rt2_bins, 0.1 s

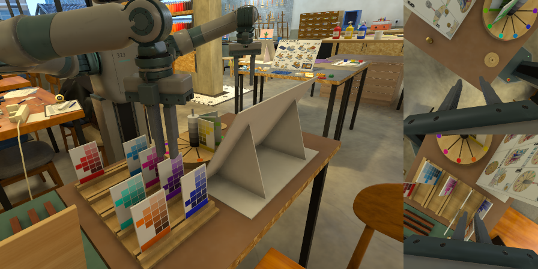R 714 -290 184, -1 1 -100, 92 40 0, 21. L 503 304 190, 0 0 -100, -72 -70 0, 52. Base. Camera 1090 -546 431, -65 63 -43, 71 70 -6

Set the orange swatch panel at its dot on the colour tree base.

0 135 114 128 128 128 111 214 128 128 128 128 128 128 152 128 128 128
